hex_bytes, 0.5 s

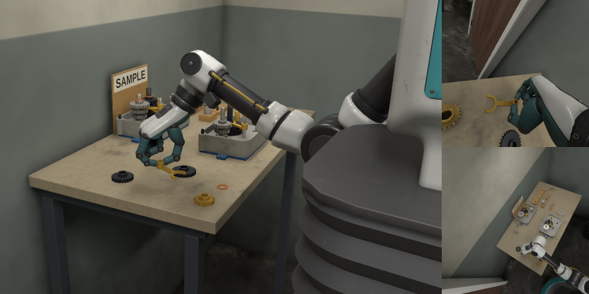R -117 416 950, 0 100 3, -94 1 -34, 4, tips 18 33 106, 18 59 108, 6 44 63, -10 42 56, -22 42 51. Base. Camera 1261, 1 36 93, 100 -4 0

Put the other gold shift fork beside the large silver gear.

6D5604747844753C85FFF800800800800800800800800800800800800800800800800800800
